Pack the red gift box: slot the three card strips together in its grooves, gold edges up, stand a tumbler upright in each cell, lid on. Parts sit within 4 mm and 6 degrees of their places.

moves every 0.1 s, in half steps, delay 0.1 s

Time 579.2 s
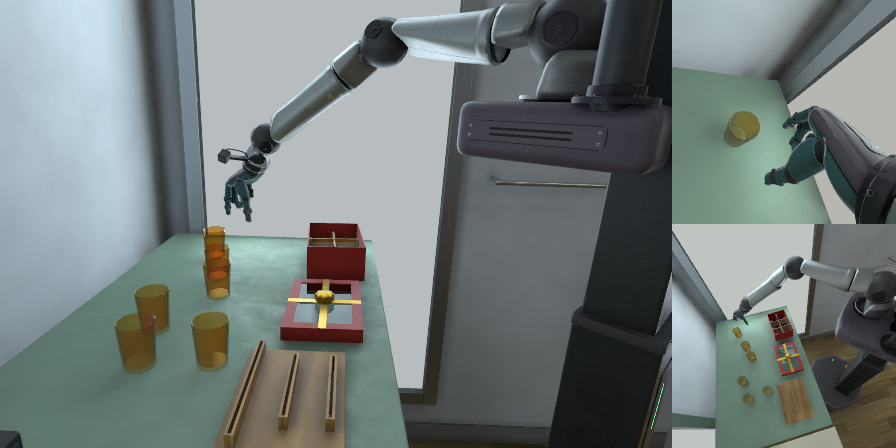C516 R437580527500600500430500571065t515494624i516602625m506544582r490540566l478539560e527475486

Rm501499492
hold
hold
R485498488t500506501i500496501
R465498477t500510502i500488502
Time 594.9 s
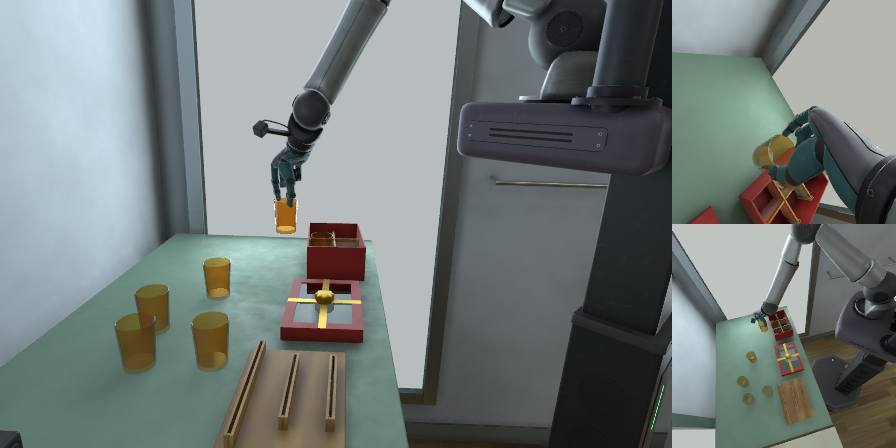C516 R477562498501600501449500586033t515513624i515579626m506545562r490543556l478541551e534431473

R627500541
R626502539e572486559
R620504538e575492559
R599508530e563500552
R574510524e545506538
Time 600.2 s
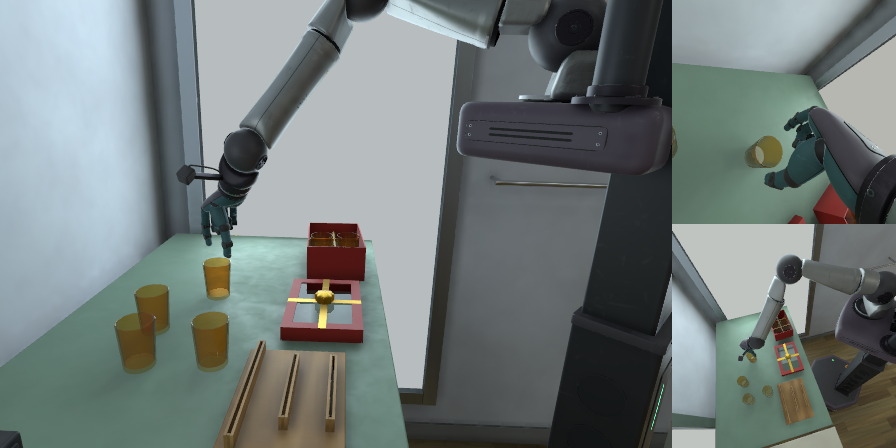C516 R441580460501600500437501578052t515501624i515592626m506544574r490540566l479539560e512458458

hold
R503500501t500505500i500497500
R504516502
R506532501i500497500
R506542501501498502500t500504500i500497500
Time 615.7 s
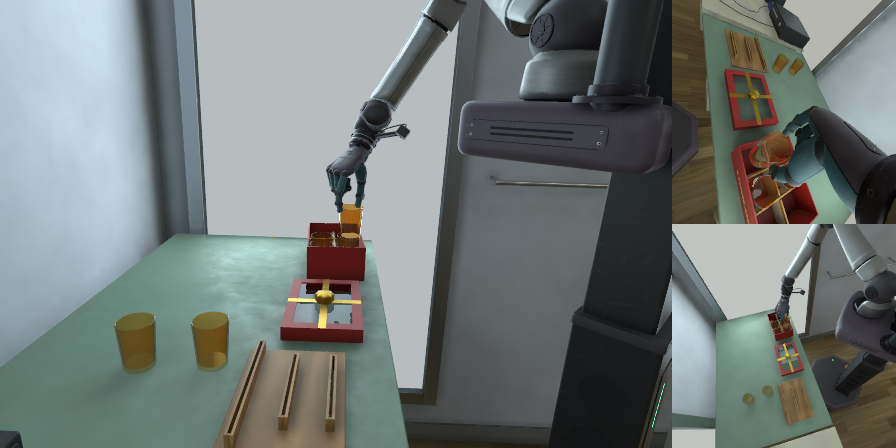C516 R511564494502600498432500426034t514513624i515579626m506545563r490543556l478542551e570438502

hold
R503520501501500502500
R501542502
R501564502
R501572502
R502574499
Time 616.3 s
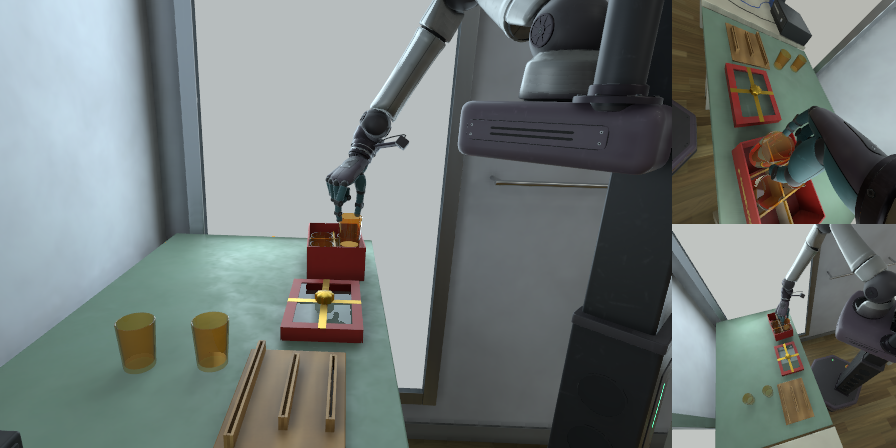C516 R510573494502600498432500426034t514513624i515579626m506545563r490543556l478542551e569446506

R503568498
R503556498
R502544499
R502532499
R502524499
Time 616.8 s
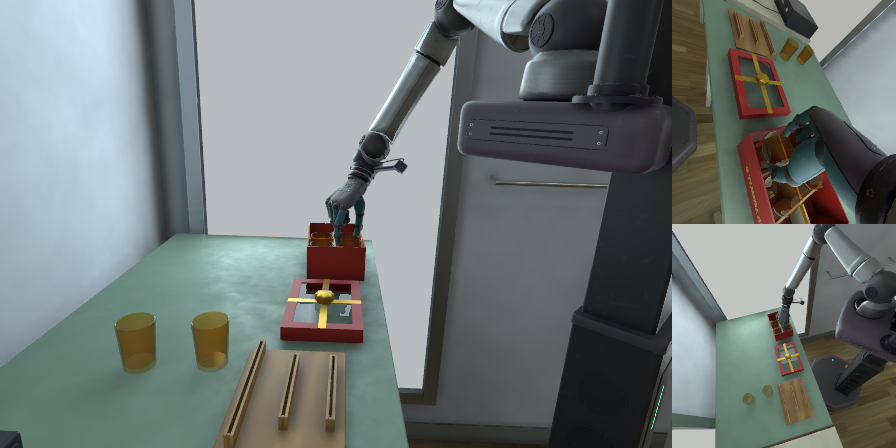C516 R511586494502600498432500426034t514513624i515579626m506545563r490543556l478542551e568457509

hold
hold
hold
R502498499
hold
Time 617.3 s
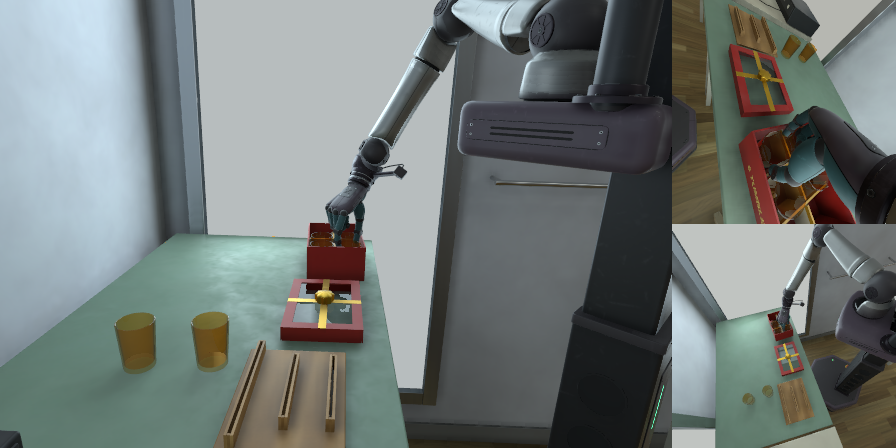C516 R511587494502600498432500426034t514513624i515579626m506545563r490543556l478542551e568458509

Rt501512499i501488499
R502500499t500504500i500496500
Rt500499500i500501500
Rt500497500i500503500
Rt500496500i500503500
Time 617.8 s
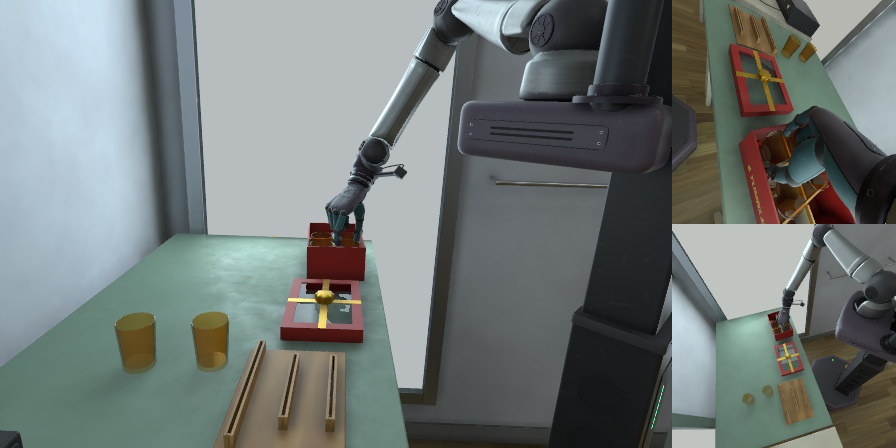C516 R511587494502600498432500426037t514511624i514582626m506545563r490543556l478542551e568458509

hold
Rt500499500i500502500m500499503r500499502l500499501
Rt501500500m500499507r500496504l501497503
Rt501506500i500496500m500499511r500497510l501498508
Rt501505500i501496500
Rt500505500i500496500l500500505
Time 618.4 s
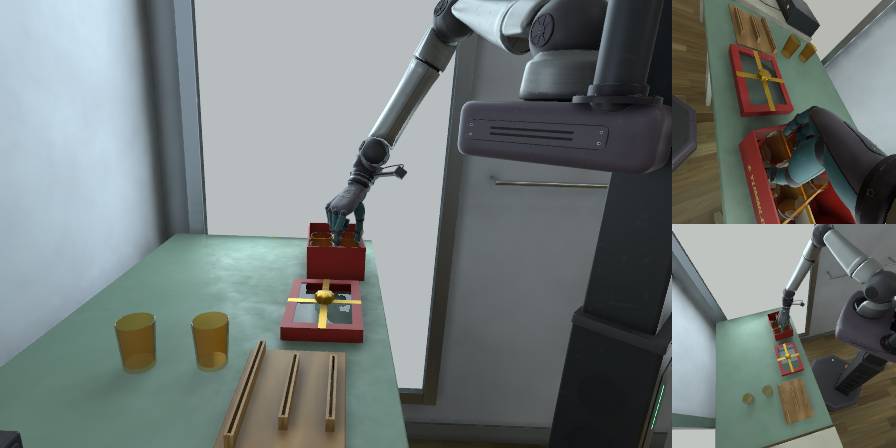C516 R511587494502600498432500426035t515512624i515581626m506543573r490540565l479539558e568458509

Rt500501500
Rt501507499i501492499m500500499r500500499l500500499
Rt501512499i502487498m500500497r500500497l501500497
Rt501514498i502486498
Rt500516498i501485498m500500497r500500497l501501497
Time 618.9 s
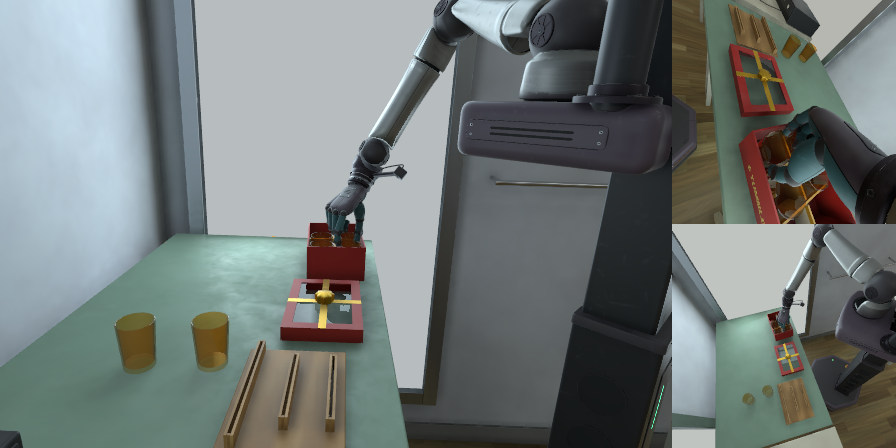C516 R511587494502600498432500426033t515513624i516579625m506543571r490540563l479539557e568459509

Rm500500497r500500497
Rt501516498m500500497r500500497l500500498
Rm500500497r500500497l500500498
hold
Rm500500497r500501497l500501498
hold
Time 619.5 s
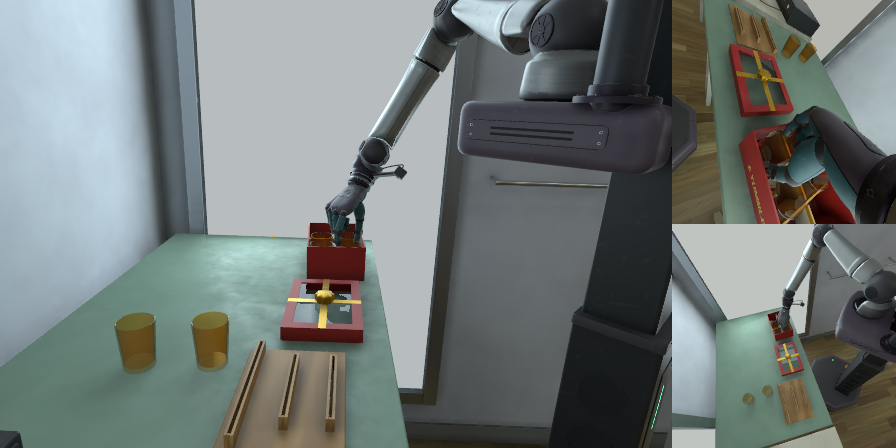C516 R511587494502600498432500426033t515513624i515579625m506544567r490540559l479540553e568459509

R503496498m500500497l500501498
Rm500501498r500501499e492492495
R505496497
hold
Rm500501499r499501499l500501499
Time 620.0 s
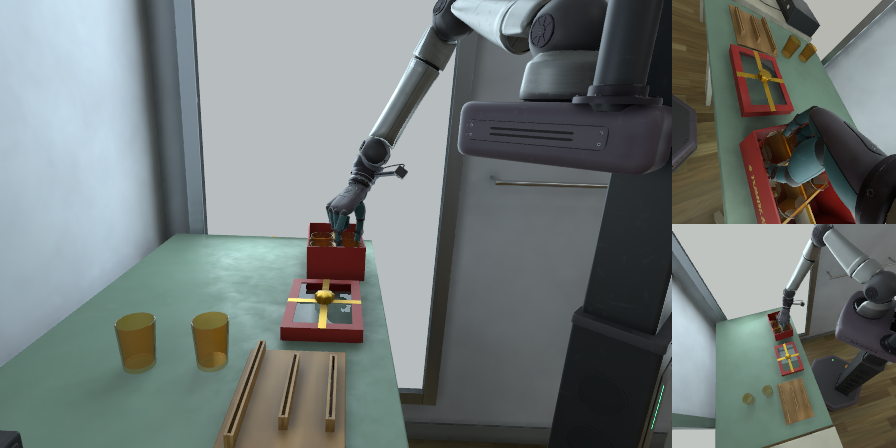C516 R511587494502600498432500426033t515513624i515579625m506544564r490541557l478541551e567458509

hold
hold
R502500499t501508499i501493499
Rt500501500i500499500r501500501l500499500
Rt500498500i500502500m500499501
R502500499t500496500i500503500
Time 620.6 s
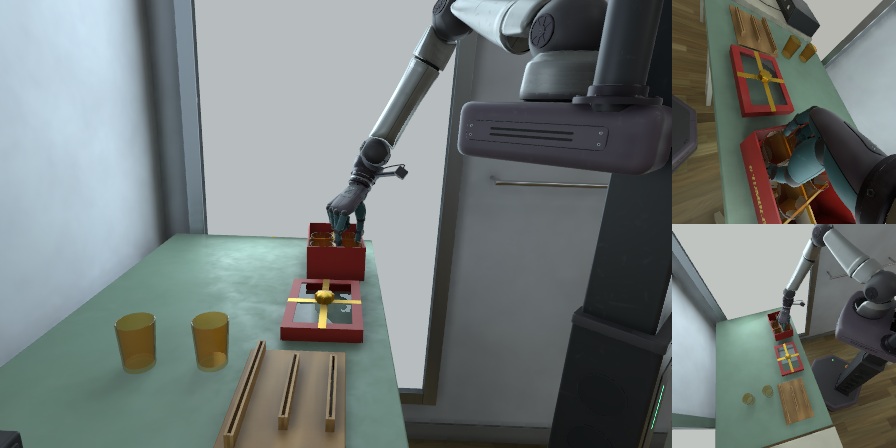C516 R511587494502600498432500426037t515512624i515581625m506545563r491542557l478541551e567458509

hold
hold
Ri500501500m500499504r499499502l501500501
R502492499t500496500i500506500m500500506r499499504l501499505
R498466501t500491500i500510500m500500506l501499504
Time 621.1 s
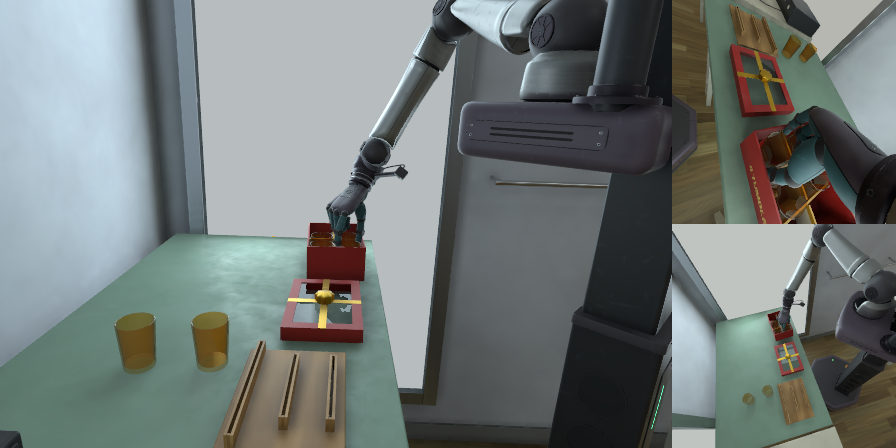C516 R511587494502600498432500426042t515508624i515586625m506544568r490541560l479540554e567458509

R493436497t500491500m500500506r500497504l500499506
R477430467t500492500i500507500r500498504l500499504
R458444429t500498500i500502500m500500503l500499504
R441470395
R433486382503498501500i500499500r500501501
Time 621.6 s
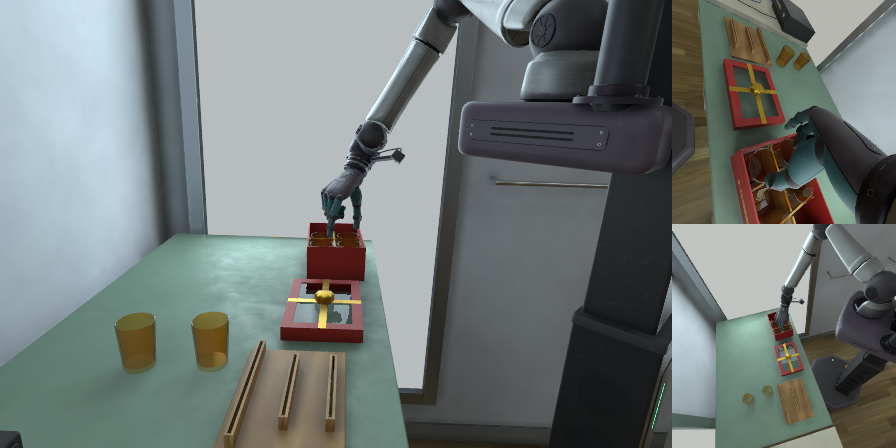C516 R505576485502600498432500426054t515500624i515593625m506544574r490539564l478539559e564448505

R433494377r500501501
R433498377501500502500r500501501
R434498376
R433498374
R433498374
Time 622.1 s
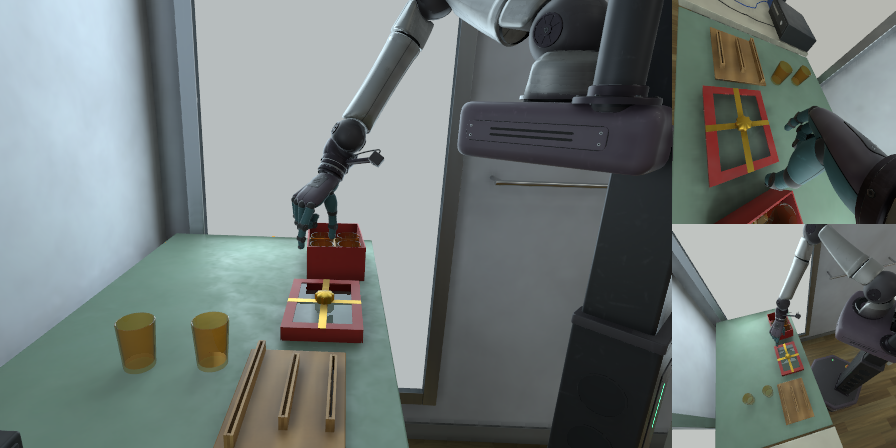C516 R490576459501600499433500426053t515500624i515593625m506544574r490540566l478539560e550449499

R433498374
R434498376501500502500
R433498377
R434498379
R433498377
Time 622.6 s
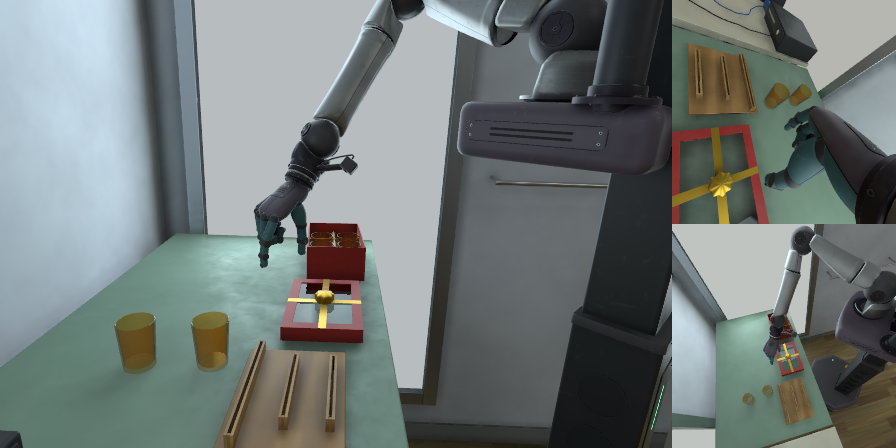C516 R475576432501600500433501426053t515500624i515593625m506544574r490540566l478539560e532452486

R434500376
R434502376
R435508380
R438514386
R448520405500500504500
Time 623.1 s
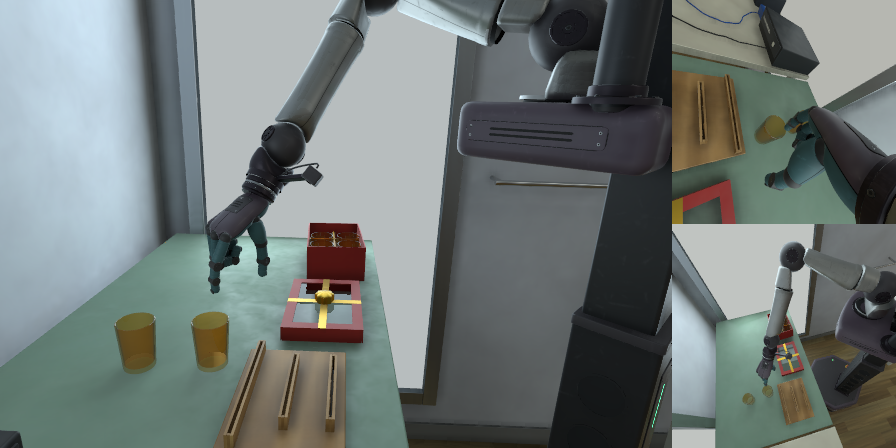C516 R459578404501600500433501426053t515500624i515593625m506544574r490540566l478539560e516454464

R462520427
R479514459
hold
R501500494500500500500
hold
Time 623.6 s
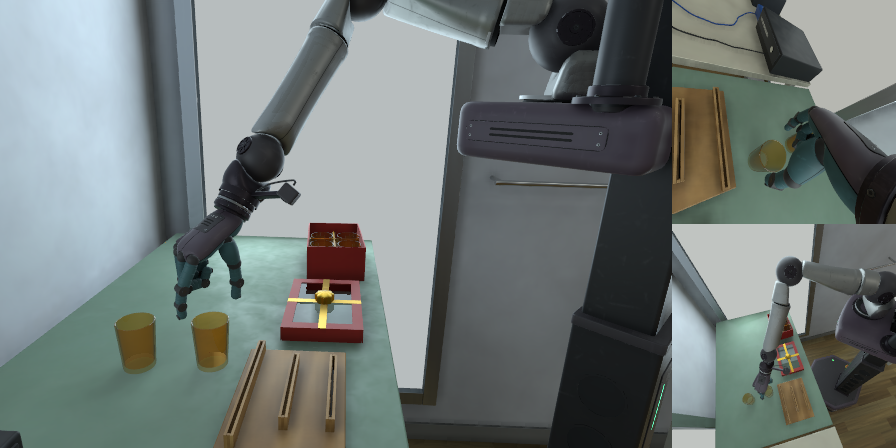C516 R455580397500600500433500426053t515500624i515593625m506544574r490540566l478539560e511458456

hold
R504516502t500505500i500495500
R503534505
R503546505t500505500i500495500
R503542505t500505500i500495500
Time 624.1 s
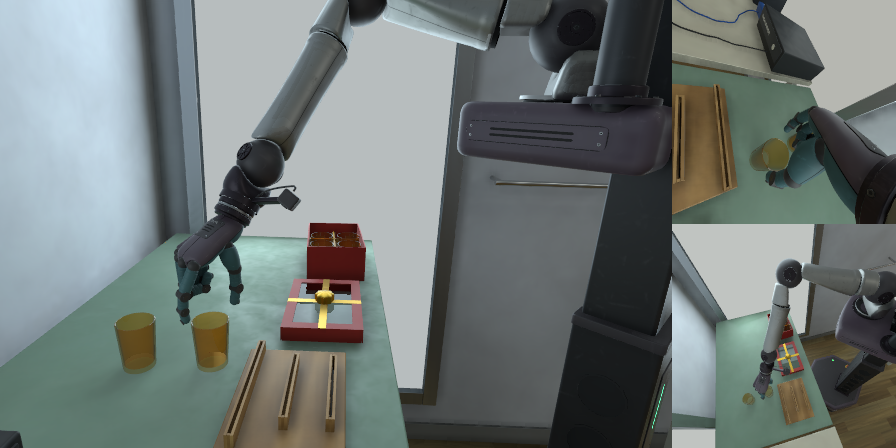C516 R455586397500600500433500426045t515505624i515587625m506544574r490540566l478539560e511463457

R504526502t500505500i500495500
Rt500505500i500495500
Rt500504500i500495500
Rt500504500i500495500
Rt500504500i500495500
Rt500499500i500499500
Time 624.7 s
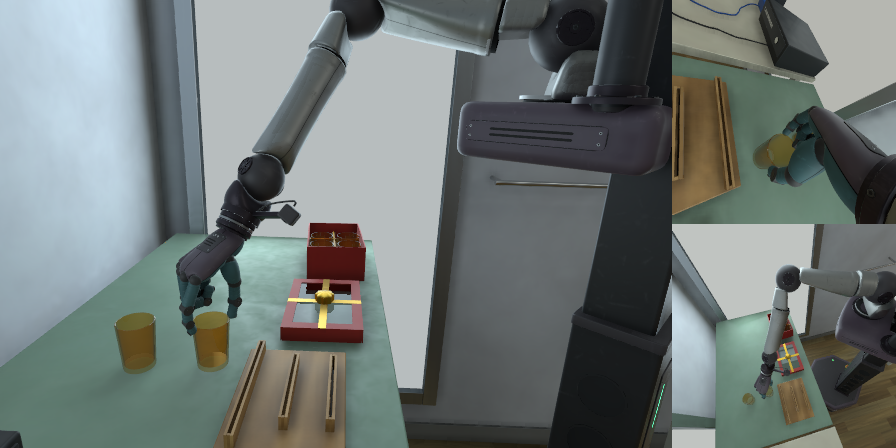C516 R455588398500600500433500426036t515511624i515580625m506544574r490540566l478539560e510466458

Rt501505500i501494500l501500499
Rt501511499i501489499m500500497r500500497l501500497
Rt501515499i501486498
Rm500500497r500500497l501500497
Rt501516498i502485498m500500497r500500497l501501497
Rm500500497
Rm500500497r500500497l500500498
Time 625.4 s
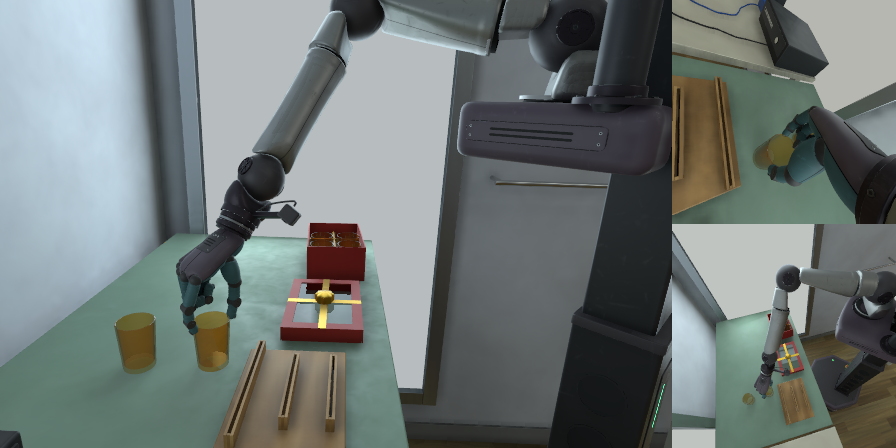C516 R455588398500600500433500426033t515513624i515578625m506544569r490540561l479540555e510466458

Rm500500497r500501497l500500498
hold
Rm500500497r500501498l500501498
R504498500
hold
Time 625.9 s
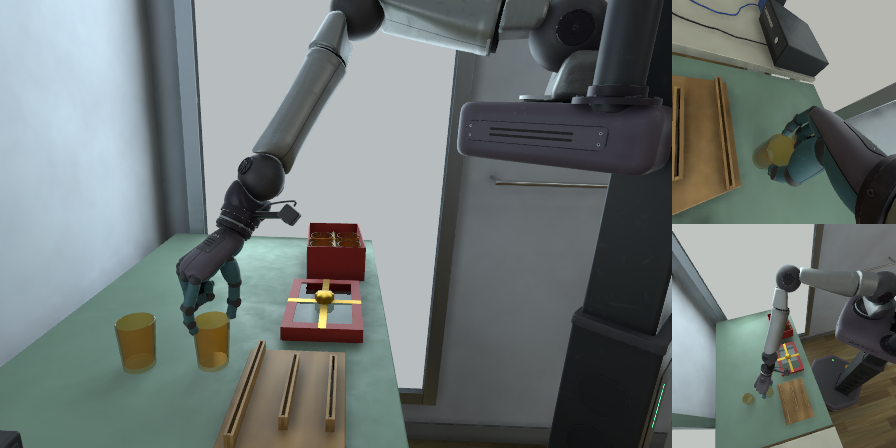C516 R455588398500600500433500426033t515513624i516578626m506544565r490541558l479540552e510466458

Rm500501498r500501499l500501499
hold
R503498501
Rr499501499
R503480501
R503448501
R504412502
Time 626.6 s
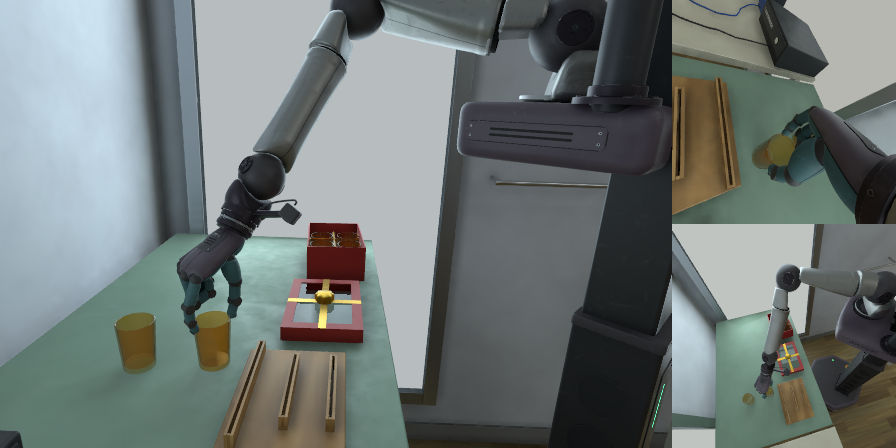C516 R456586398500600500433500426034t515513624i516579626m506545562r490542556l478541551e511464458

R505384508
R513384532
R522400566
R534432599502502499500
R539458619
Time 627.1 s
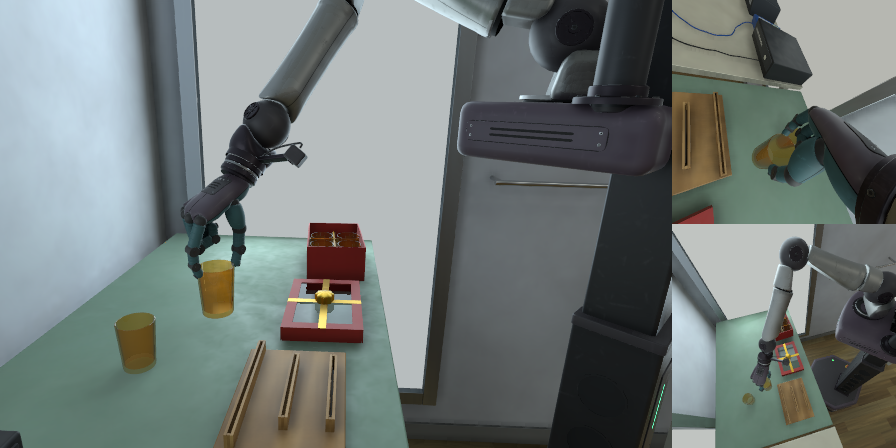C516 R459563409500600500432500426034t515513624i516579626m506545562r490542556l478541551e519443461

R544478626
R543490629500500500500e558488582
R543496629e559494576
R543498629e561496571
R542498632501500502500e560498566
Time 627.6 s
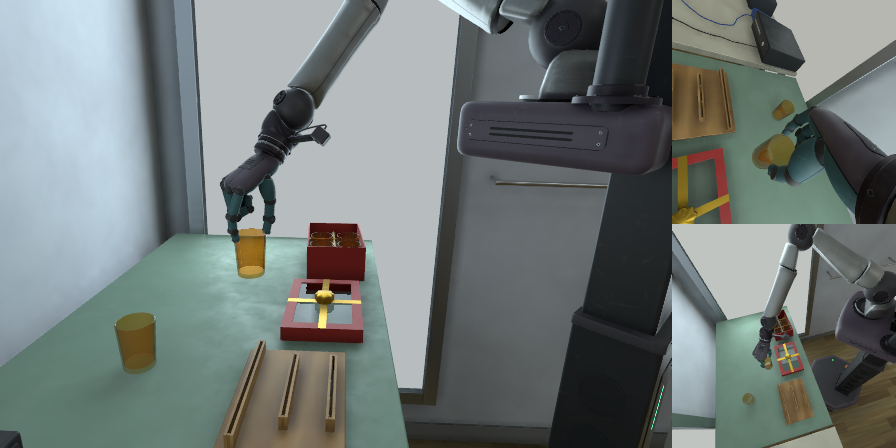C516 R467562434500600500432500427034t515513624i516579626m506545562r490542556l478541551e532440479

R544498631e560496559
R544498631
R544498631
R542498632
R544498631
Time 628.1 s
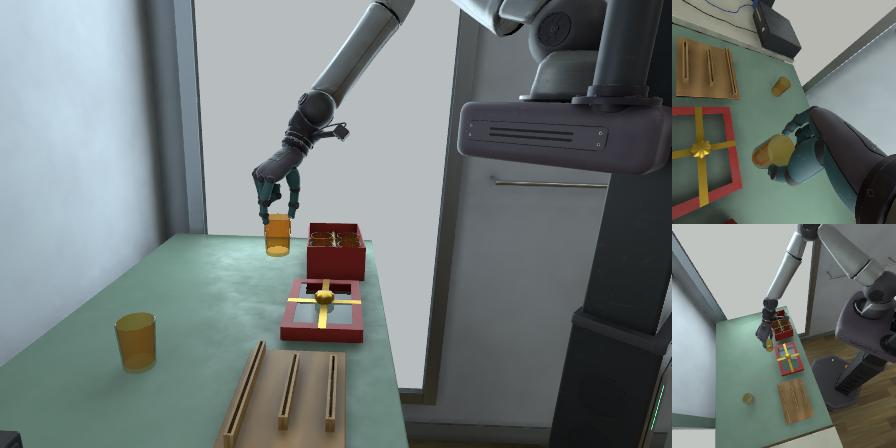C516 R476562465499600501432500427034t515513624i516579626m506545562r490542556l478541551e545439491

R543500629
R543498629
R544498631
R542498632e537516529
R544498631e533520526
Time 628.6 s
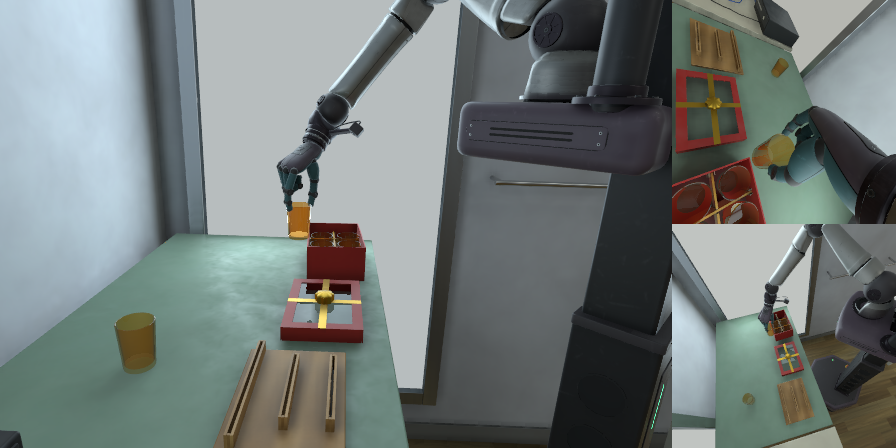C516 R484562490499600501432500427034t515513624i516579626m506545562r490542556l478541551e555442499

R543500629e528526525
R543500629501500502500e528532525
R542502627
R536506614t502515498i500484497r500501500
R530510590
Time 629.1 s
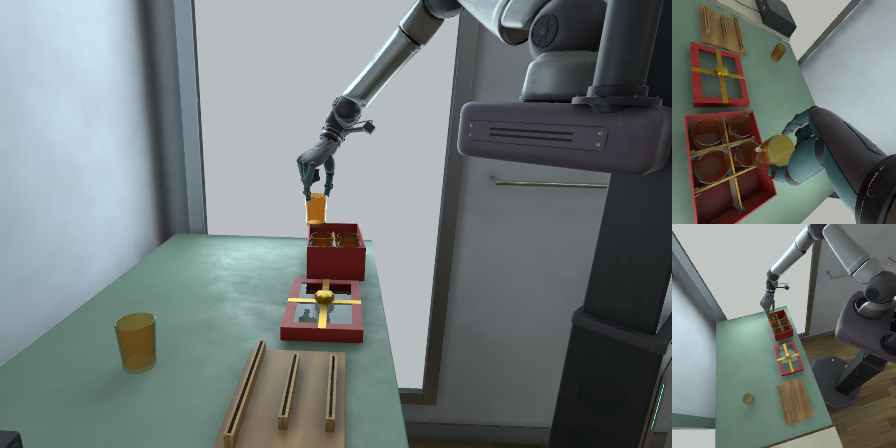C516 R493562518498600501432499427034t515513624i515578625m506545562r490543556l478541551e561449504

R521510560
R512504530
hold
hold
hold
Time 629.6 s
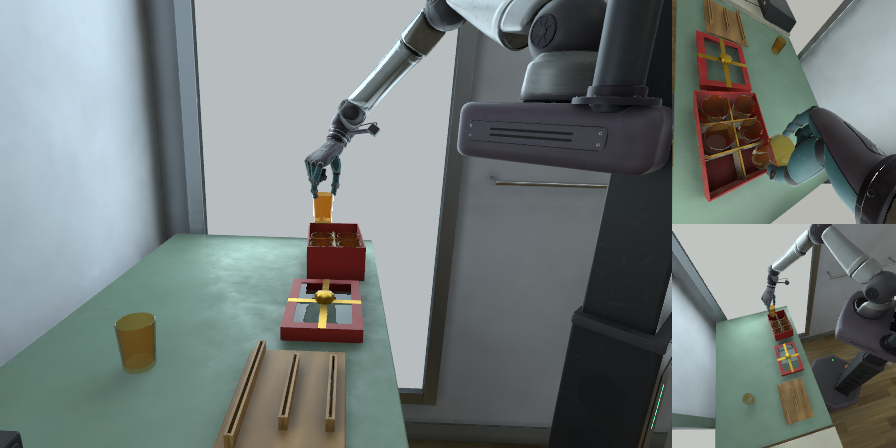C516 R495564526498600501432499427034t517512624i514578625m506545562r490543556l478541551e562453506

hold
Rt499516498i502485498
R501498497
R500500496
hold
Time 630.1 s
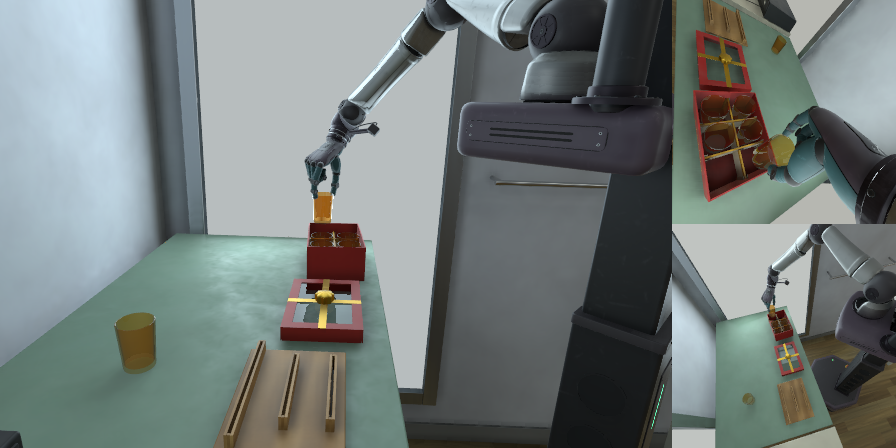C516 R495564526498600501432500427034t515513624i514578625m506545562r490543556l478541551e562453506

hold
hold
R499518498
R497540499
R497564499
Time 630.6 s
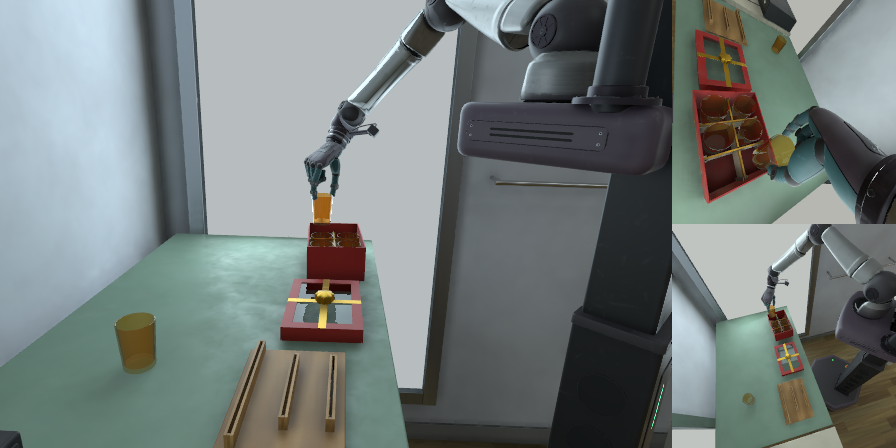C516 R494567525498600501432500427034t515513624i514578625m506545562r490543556l478541551e561455506

R499574498
R501574497
R503568498
R503556498
R502544499
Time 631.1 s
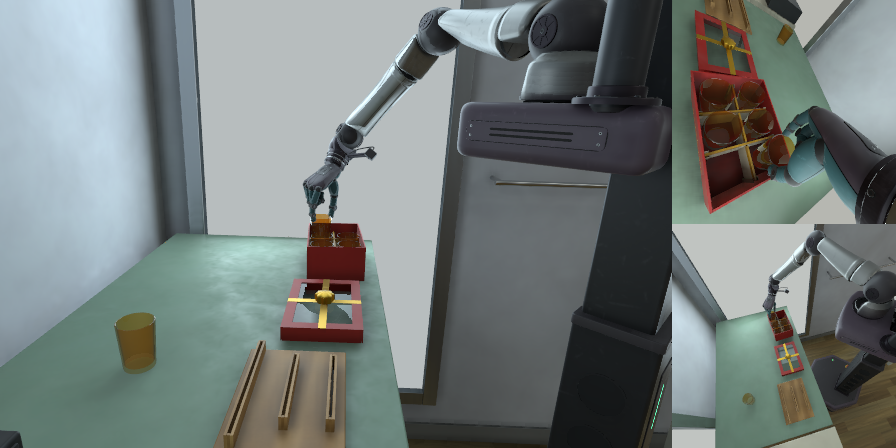C516 R494583525498600501432500427034t515513624i514578625m506545562r490543556l478541551e559468508

R502532499
R502522499
R502514499
Rt499516498i502485498
hold
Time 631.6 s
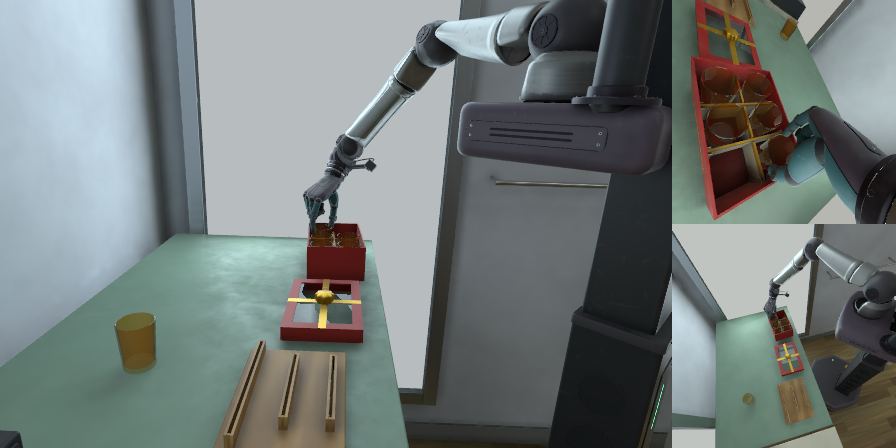C516 R494587525498600501432500427034t515513624i515578625m506545562r490543556l478541551e559473508

hold
Rt500512499i501488499
Rt500504500i500496500
Rt501499500i500501500
Rt501497500i500503500
Rt500496500i500503500
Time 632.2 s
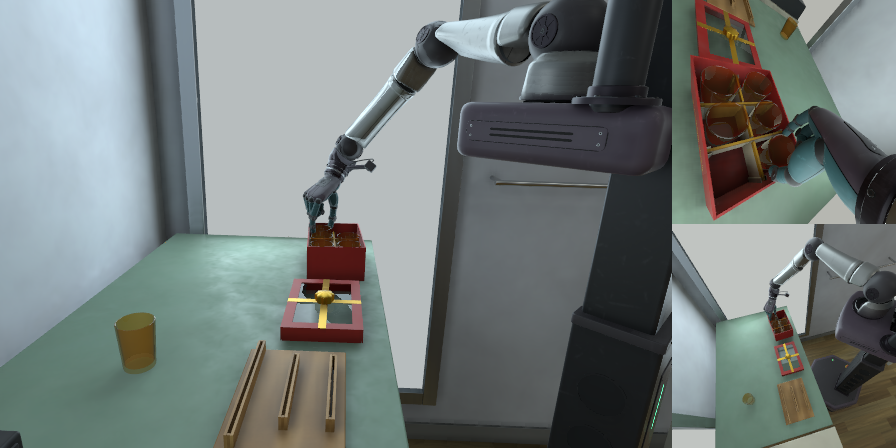C516 R494587525498600501432500427036t514511624i515580626m506545562r490543556l478541551e559473508

Rt500497500
Rt500499500i500502500m500499503r500498502l500499501
R503492498t500495500i500507500m500499505r500498503l500500503
R505466497t500490500i500510500m500500506r500497504l500499503
R505436490500504500500t500490500i500511500m500500506r500499505l501498506
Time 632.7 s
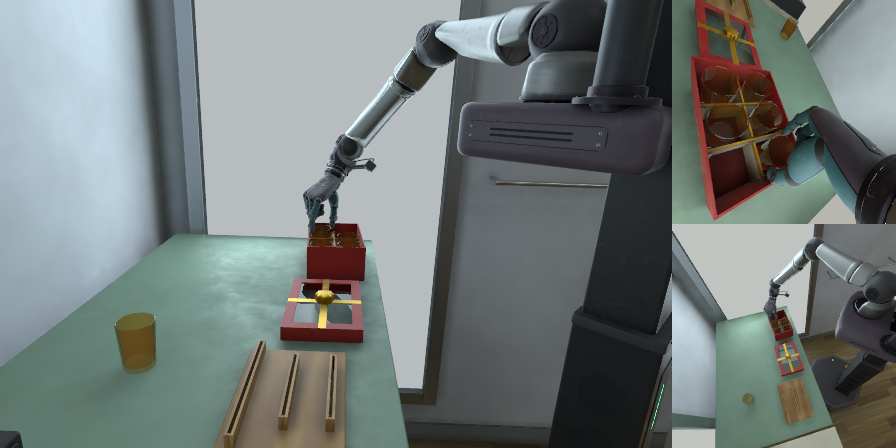C516 R495584525498600501432500427047t515504625i515588626m506544568r490540560l478540554e559471508

R487430461500512500500t500491499i500510499m500500506r500500504
R467444424500518500500t500497499i500504499r500499503l500500503
R447470392500520500500t500501500i500499500m500500503r500500502l500500502
R438486378500520500500i500498500r500500502e461454472
R436496375500520500500e454470472
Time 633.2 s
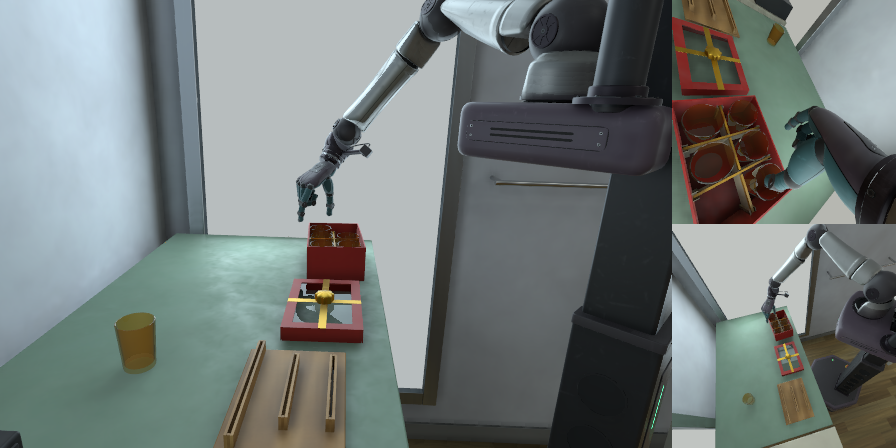C516 R487576510499600501424500435054t515499624i515593625m506544574r490540564l478539559e558457505

R435498373500520500500t500501500r500500502
R436498375500520500500
R438498374500520500500
R438498374498522501500
R438498374498522501500
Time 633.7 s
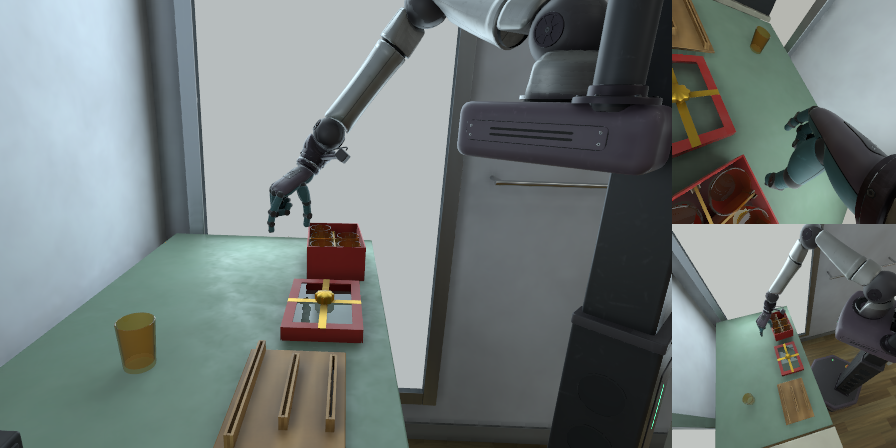C516 R472576481499600501414500449053t515500624i515593625m506544574r490540566l478539559e547453499

R437498377498520501500
R437498377500520500500
R437498377500520500500
R438498374500520500500
R438498374500520500500
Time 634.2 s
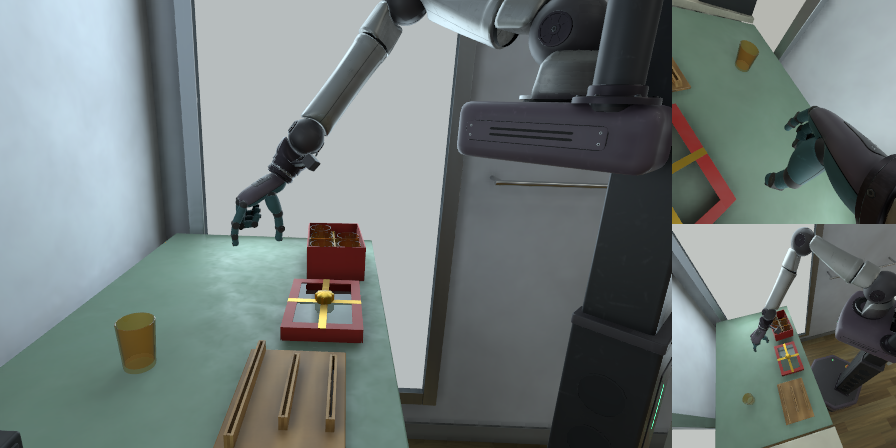C516 R458576454500600501408500462053t515500624i515593625m506544574r490540566l478539559e534454488

R436498375500520500500
R437498377501520502500e429512417
R437498377501520502500
R439496376498520501500
R439498376498522501500
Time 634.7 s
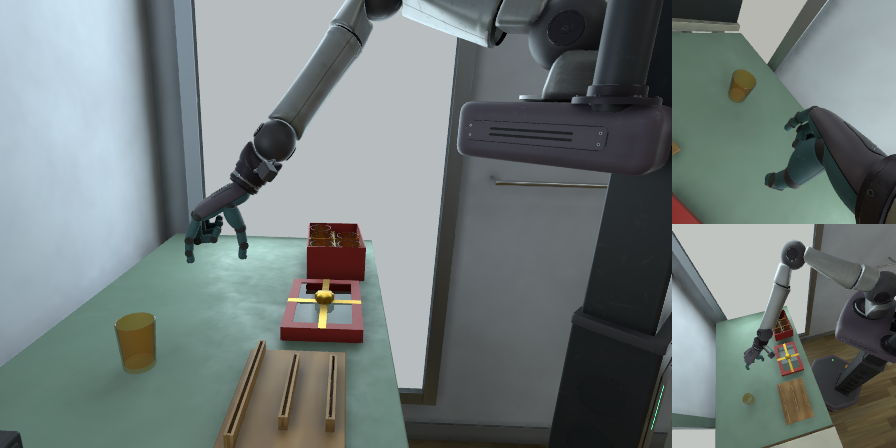C516 R443576428500600500403500476053t515500624i515593625m506544574r490540566l478539559e518455469

R439498376498522501500e443508375
R437502377500522500500e448518368
R438506378501520502500e457524367
R441514383501520502500e464540374
R453518402501516502500e473548401
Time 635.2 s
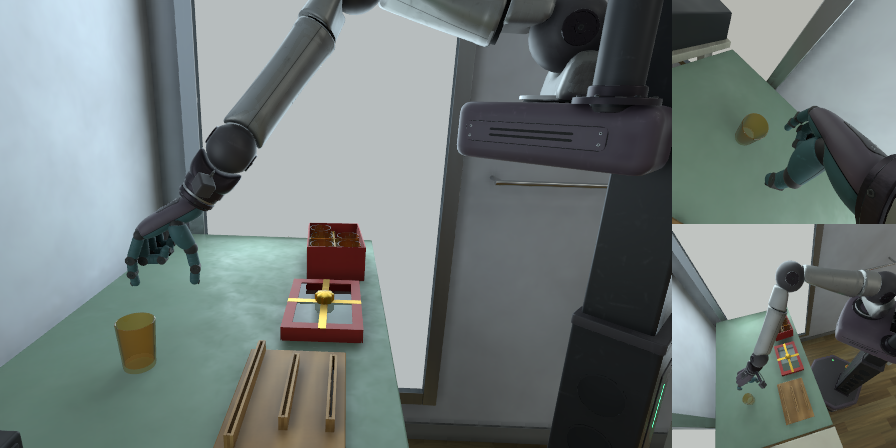C516 R431577404500600500400500490053t515500624i515593625m506544574r490540566l478539559e507459442

R466520427500512500500
R481514458500508500500
hold
hold
hold
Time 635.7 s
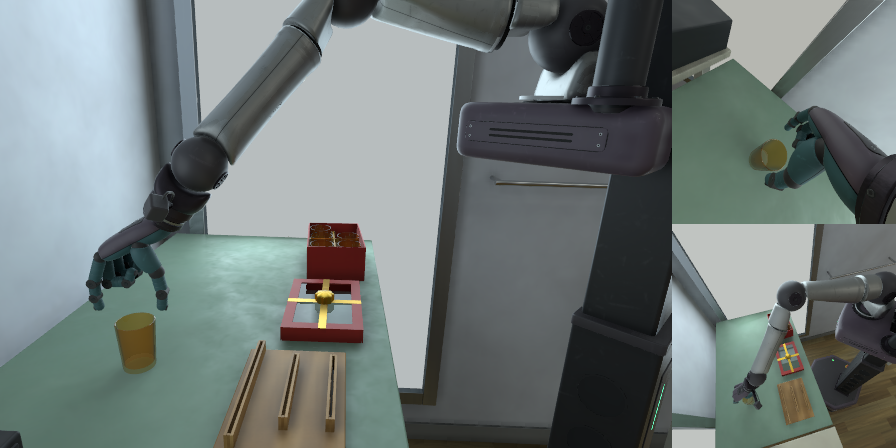C516 R426580394500600500400500496053t515500624i515593625m506544574r490540566l478539559e505465433

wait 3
R506498501
hold
R504496502
hold
hold
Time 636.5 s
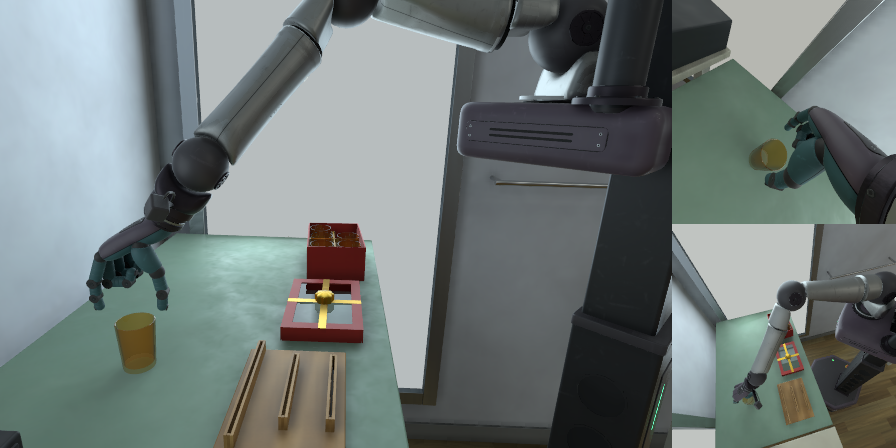C516 R426580395500600500400500496053t515500624i515593625m506544574r490540566l478539559e505465433

hold
R504516500t500506500i500494500
R506532501
R506544501498498501500t500506500i500495500
R506540501t500505500i500495500
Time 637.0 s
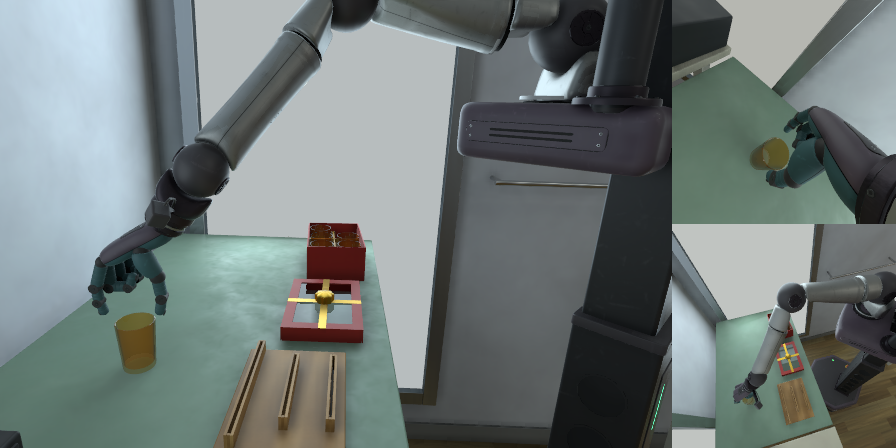C516 R426584395500600500400500496045t515506624i515587625m506544574r490540566l478539559e505468432

R504526502t500505500i500495500
Rt500505500i500495500
Rt500504500i500495500
Rt500504500i500495500
Ri500499500
Rt501504500i501496500r500500499
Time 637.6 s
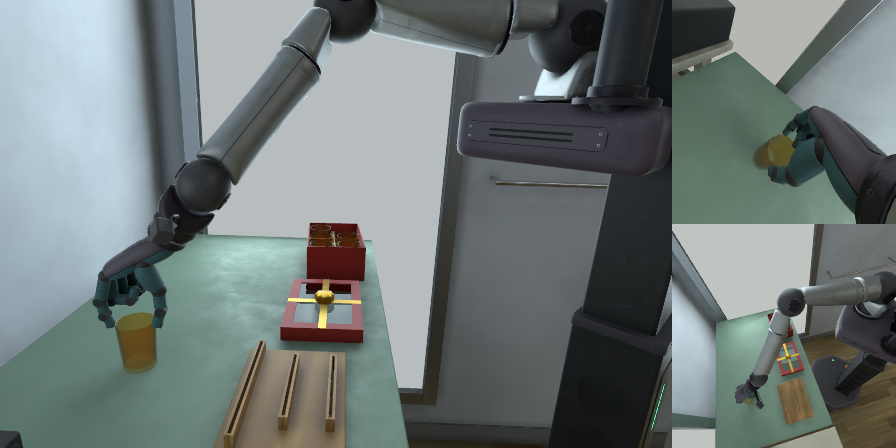C516 R426588395500600500400500495035t515513624i515581625m506544574r490540566l478539559e504471432

Rt501509499i501490499m500500497r500500497l501501498
Rt501514498i501485498
Rm500500497r500500497l501501497
Rt501515498i501484498m500500497r500500497
Rm500500497r500500497l500500498
Rm500500497r500500497l500500498
hold
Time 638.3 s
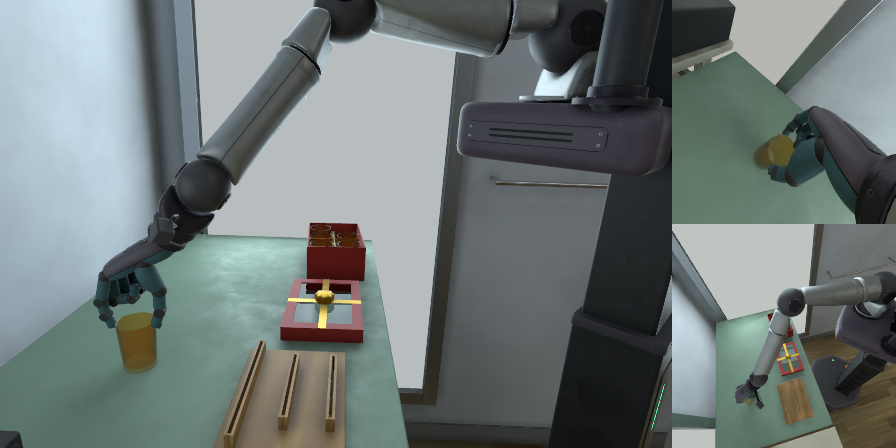C516 R426588395500600500400500495033t515514624i515579625m506544569r490540561l479540555e504471432

R504492500m500500497r500501497l500501498
R504466500500504500500
R504432500500506500500m500500497r500501498l500501498
R506396506501512502500
R512380516503514501500
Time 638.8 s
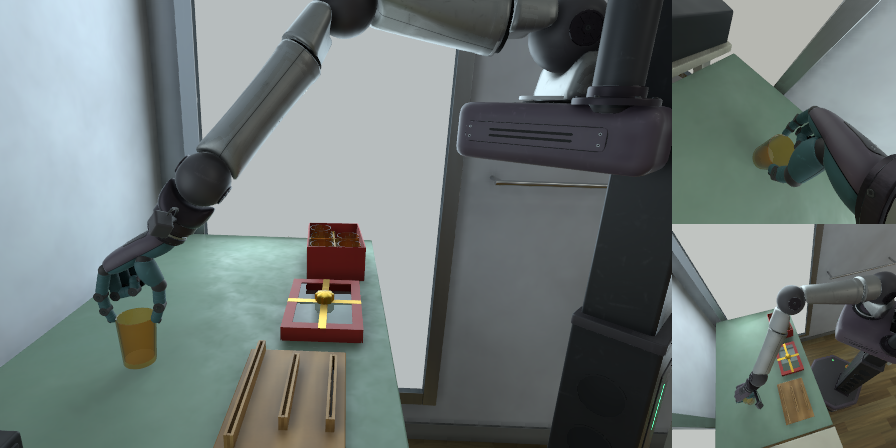C516 R426582395500600500400500498033t515513624i515579625m507544565r490541557l478541552e505463433

R531390542502518499500t500515498m500501498r500501499l500501499
R548414569502520499500
R565444596500522500500
R572468608500522500500r499501499
R576484613500520500500
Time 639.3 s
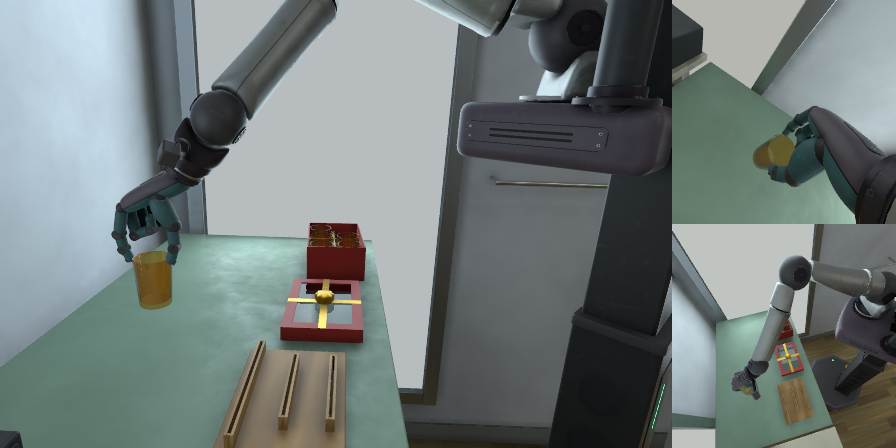C516 R434563407499600500401499512034t515513624i515579625m507545562r490542556l478542551e512444441

R576494613501518497500e534464569
R577498615502518499500
R577498615502518499500
R577498612500516500500
R576498613500516500500
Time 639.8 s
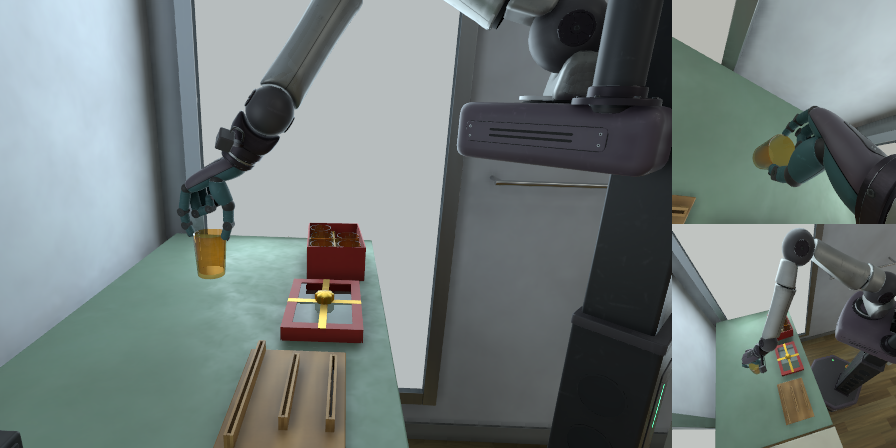C516 R450562432500600501403500525034t515513624i515579625m507545562r490542556l478542551e520437457

R577500612500516500500e547484575
R576498613502518499500e549486575
R576498613502518499500
R576498613502518499500
R577500615500516500500
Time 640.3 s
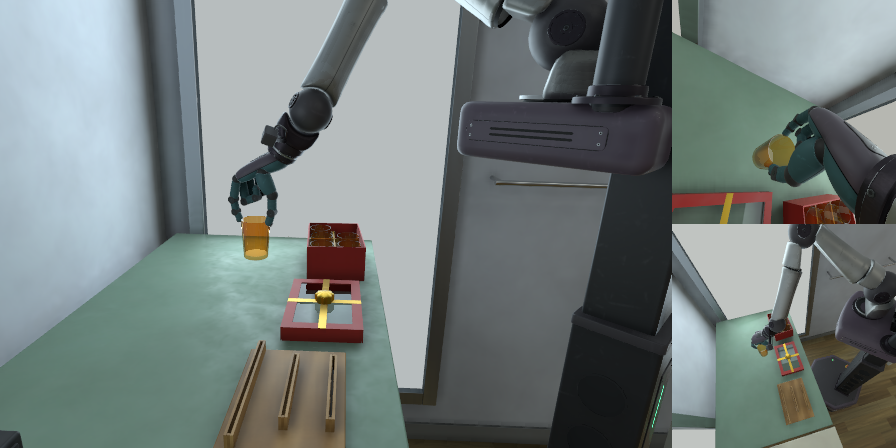C516 R465562456500600501407500537034t515513624i515579625m507545562r490542556l478542551e531433473

R577498615500516500500
R577498615500518500500e567492562
R576498613502518499500e568494556
R577498612501518497500
R576498613502516499500
